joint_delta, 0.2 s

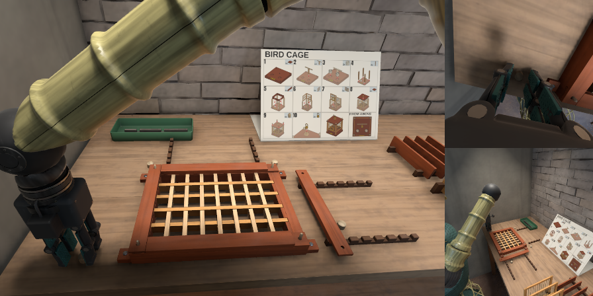R joints 136 -13 62 98 -41 -55 91, 501 334 37, 0 0 -100, -13 -99 0, 33. Torso joints 409. Camera 190 153 450, 80 -20 -57, -21 -98 4

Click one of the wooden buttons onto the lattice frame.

R494495494502495509503500
